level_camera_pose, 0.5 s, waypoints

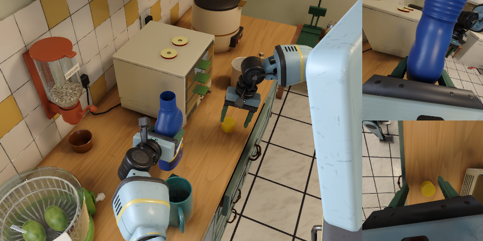R 182 836 833, -18 98 -9, -97 -16 17, 74. L -39 716 676, 36 31 88, 92 -1 -38, 64. Camera 1784, 0 71 71, 100 1 0
R545709458482598491403484517074 L490679419536531588592499462064

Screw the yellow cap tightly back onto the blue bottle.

R543712470499600500400499499071 L490679419537531588592499462062
